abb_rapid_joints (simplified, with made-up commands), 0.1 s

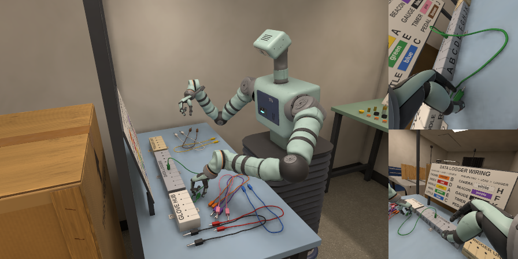R joints 26 32 24 124 113 -114 62, 437 -244 1058, 0 64 -77, 95 25 21, 14, tips 13 21 104, 13 58 105, 5 37 63. L joints 58 57 -68 108 55 -61 52, 513 156 837, 10 13 -99, -80 60 0, 14, tips 13 -21 104, 12 -58 105, 6 -36 62. Torso joints 247. Base. Camera 763 1023 1535, -25 -88 -40, -95 29 -5
T_ROB_R: MoveAbsJ [25.6,32.4,24.1,123.8,113.3,-114.5,61.9], v10, fine, tool0;
T_ROB_R: g_MoveTo 14.0;
T_ROB_R: Set_thumb [12.5,20.6,104.4];
T_ROB_R: Set_index [12.8,57.8,105.3];
T_ROB_R: Set_middle [5.4,36.5,62.5];
T_ROB_L: MoveAbsJ [57.9,56.8,-67.5,108.2,55.4,-60.9,52.4], v10, fine, tool0;
T_ROB_L: g_MoveTo 13.9;
T_ROB_L: Set_thumb [12.9,-20.9,104.2];
T_ROB_L: Set_index [12.4,-58.4,105.3];
T_ROB_L: Set_middle [5.7,-36.4,61.9];
Set_torso [247.1];
Set_base [0.0,0.0,0.0];

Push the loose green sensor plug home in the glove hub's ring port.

T_ROB_R: g_MoveTo 14.3;
T_ROB_R: Set_thumb [12.6,20.5,104.8];
T_ROB_R: Set_index [12.5,58.0,105.3];
T_ROB_R: Set_middle [5.4,37.1,62.0];
T_ROB_L: MoveAbsJ [57.4,56.4,-67.5,107.9,54.5,-60.5,52.4], v40, fine, tool0;
T_ROB_L: g_MoveTo 14.0;
T_ROB_L: Set_thumb [12.8,-20.9,104.2];
T_ROB_L: Set_index [12.3,-58.2,105.3];
T_ROB_L: Set_middle [5.7,-36.6,61.9];
Set_base [0.1,0.1,0.0];
